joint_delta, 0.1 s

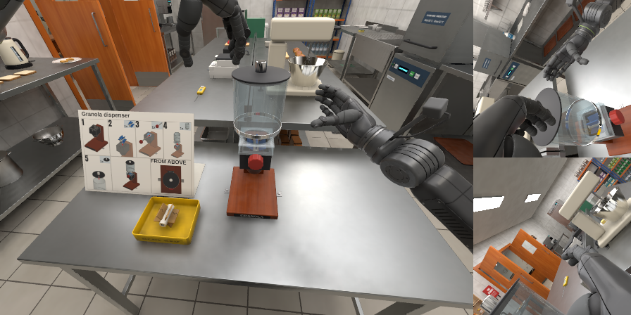R joints 54 51 -38 110 47 -16 111, 572 -131 372, 26 96 11, 96 -27 11, 96, tips 15 -36 107, 21 129 108, 4 129 109, -12 130 105, -30 123 86. L joints 125 31 -70 83 100 -85 -14, 497 84 484, 35 14 -93, -37 93 0, 70, tips 15 -5 125, 21 -89 126, 4 -89 125, -13 -90 121, -28 -92 108. Torso joints 242. Base. Head 5 34. Camera 125 7 561, 77 7 -63, 9 -100 -1

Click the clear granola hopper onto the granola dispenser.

done
